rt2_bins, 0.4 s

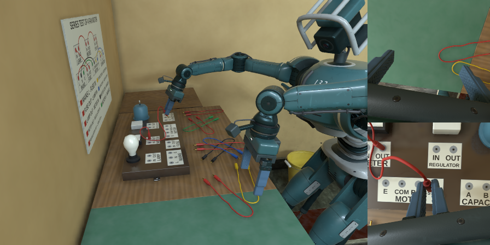R 653 -331 117, 45 6 -89, 27 -96 7, 11. L 443 358 174, 18 -1 -98, 0 -100 1, 110. Base. Camera 644 975 595, -5 -92 -38, -100 7 -5

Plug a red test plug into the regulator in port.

0 174 120 123 151 75 122 255 128 128 128 128 128 128 0 128 128 128
